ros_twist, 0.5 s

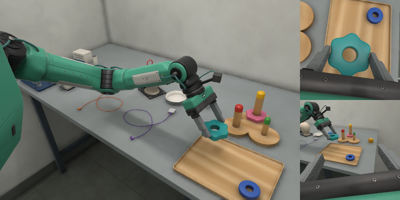R 642 -242 230, 40 91 -7, 91 -38 17, 110. L 691 189 114, 43 -40 -81, -69 -73 0, 79. Camera 508 -400 610, -2 84 -54, 100 -2 -7

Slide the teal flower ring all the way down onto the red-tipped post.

right_twist: {linear: {x: 0.000, y: 0.000, z: 0.000}, angular: {x: 0.00, y: 0.00, z: 0.00}}
right_gripper: {position: 0.110}
left_twist: {linear: {x: 0.116, y: 0.117, z: 0.082}, angular: {x: 0.00, y: -0.01, z: 0.66}}
left_gripper: {position: 0.055}
